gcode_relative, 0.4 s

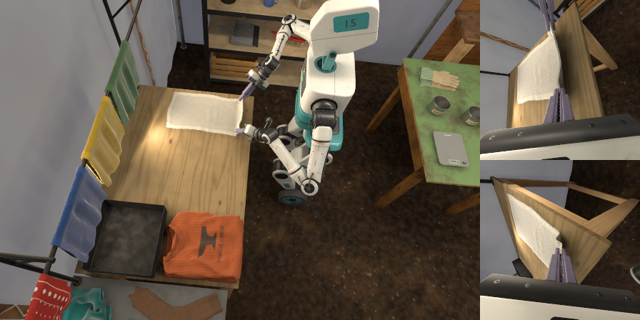R 432 -59 843, 55 51 -67, -76 -4 -65, 3. L 420 154 841, 60 -43 -67, -75 -4 -65, 3. Base. Camera 375 1076 2304, 1 -46 -89, -99 -13 6

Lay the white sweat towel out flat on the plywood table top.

T1 G91 G1 X-17.0 Y-0.9 Z-15.7 A0.0 B2.3 C0.0 S0.0
T2 G91 G1 X-17.1 Y-0.9 Z-15.8 A-0.2 B2.3 C0.0 S0.0
